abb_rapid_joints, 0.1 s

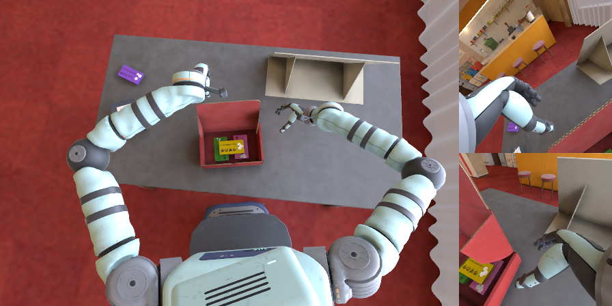R joints 57 65 -75 95 100 -34 62, 491 -185 933, -25 64 -73, 95 1 -32, 70, tips 12 -2 105, 17 81 106, 3 80 105. L joints 83 43 -66 92 83 -88 96, 572 63 1107, -1 -11 -99, -100 1 1, 39, tips 12 -3 104, 18 -55 105, 3 -54 105. Torso joints 332. Base. Camera 180 10 1886, 21 0 -98, -8 -100 -2
T_ROB_R: MoveAbsJ [56.9,65.2,-75.5,95.4,99.8,-33.8,62.1], vmax, fine, tool0;
T_ROB_R: g_MoveTo 70.0;
T_ROB_R: Set_thumb [12.3,-2.1,104.7];
T_ROB_R: Set_index [17.4,80.7,105.6];
T_ROB_R: Set_middle [3.0,80.2,105.1];
T_ROB_L: MoveAbsJ [82.7,42.7,-66.0,91.7,83.2,-87.9,96.1], vmax, fine, tool0;
T_ROB_L: g_MoveTo 39.3;
T_ROB_L: Set_thumb [12.4,-2.8,104.3];
T_ROB_L: Set_index [17.7,-54.9,105.1];
T_ROB_L: Set_middle [3.4,-54.5,105.0];
Set_torso [332.4];
Set_base [0.0,0.0,0.0];

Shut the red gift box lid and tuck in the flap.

T_ROB_R: MoveAbsJ [59.0,64.9,-76.7,94.3,103.8,-39.6,63.1], vmax, fine, tool0;
T_ROB_R: Set_thumb [12.3,-2.0,104.7];
T_ROB_R: Set_index [17.4,80.9,105.5];
T_ROB_R: Set_middle [3.0,80.3,105.1];
T_ROB_L: MoveAbsJ [87.6,34.9,-69.4,85.9,84.1,-94.3,99.2], vmax, fine, tool0;
T_ROB_L: g_MoveTo 35.9;
T_ROB_L: Set_thumb [12.8,-2.0,104.3];
T_ROB_L: Set_index [17.7,-50.9,105.1];
T_ROB_L: Set_middle [3.3,-50.5,105.0];
Set_base [0.0,-0.1,0.0];
